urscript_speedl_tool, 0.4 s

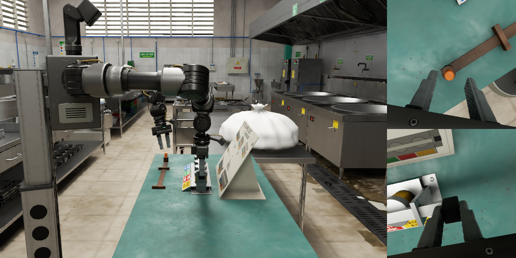R 36 430 1281, 0 100 1, 1 1 -100, 24. L -160 450 1781, 19 96 -19, -70 0 -71, 42. Base. Camera 543, 0 19 98, 100 0 0

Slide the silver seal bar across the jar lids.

speedl(in_tool([0.002, -0.025, 0.003, 0.00, 0.00, 0.00]), a=5) # right
rq_move(254) # right
speedl(in_tool([0.000, 0.000, 0.000, 0.00, 0.00, 0.00]), a=5) # left
rq_move(158) # left
set_base([0.000, 0.000, 0.000])
